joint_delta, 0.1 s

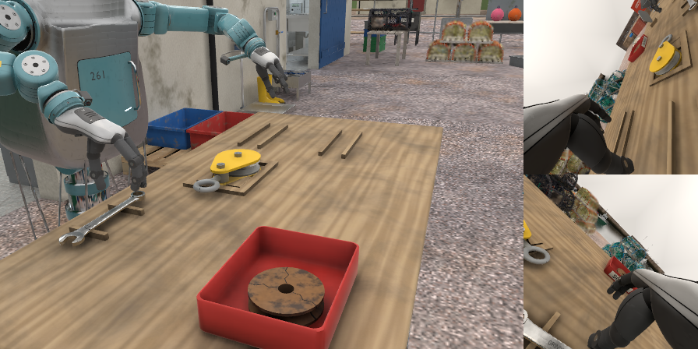R joints 34 88 -40 131 36 -53 65, 462 -373 951, 19 -3 -98, 98 -7 19, 73, tips 15 3 124, 24 91 126, 7 90 125. L joints 85 75 -86 125 45 -35 27, 517 252 992, 42 1 -91, -71 63 -32, 49, tips 16 -3 124, 15 -90 125, 6 -43 74. Torso joints 293. Base. Camera 970 -929 1243, -37 85 -37, 92 39 -2

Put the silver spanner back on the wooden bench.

R540429527474442450467501t500500500i500500500m500500500 L500500500500500500500501t500500500i500500499m500500500 B500500500
